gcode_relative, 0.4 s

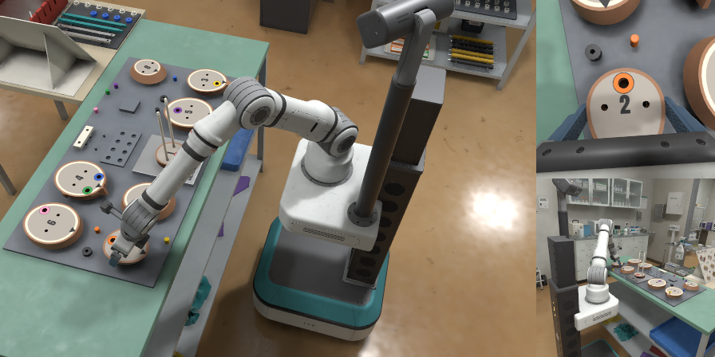R 537 452 45, 40 -5 -91, -13 -99 0, 106. Base. Camera 4 1051 1293, 14 -59 -79, -96 -26 3

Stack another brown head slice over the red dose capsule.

G91 G1 X0.2 Y0.2 Z11.2 A0.0 B0.0 C0.0 S94.0
